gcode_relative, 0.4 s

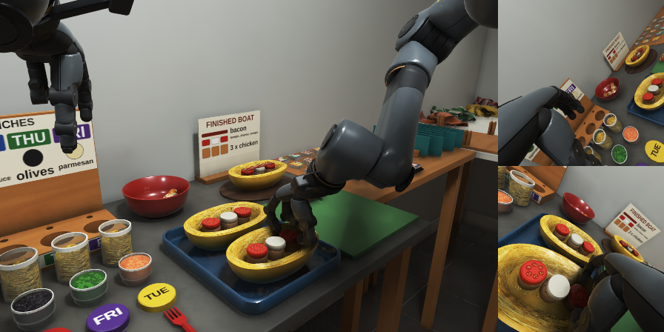R 386 10 54, 0 0 -100, 97 -25 0, 26, tips 17 17 108, 27 75 109, 6 44 72, -13 40 64. L 481 336 299, 16 -8 -98, -86 47 -17, 75, tips 17 -1 124, 28 -93 125, 6 -92 125, -13 -40 66. Base. Camera 16 506 392, 66 -68 -31, -72 -70 1

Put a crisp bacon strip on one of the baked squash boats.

T1 G91 G1 X0.0 Y0.4 Z5.9 A0.0 B0.0 C0.0 S25.4
T1 M100 (middle) 0.0 -0.1 1.1
T1 M100 (ring) 0.1 0.0 1.0
T2 G91 G1 X0.0 Y0.0 Z0.0 A0.0 B0.0 C0.0 S75.0
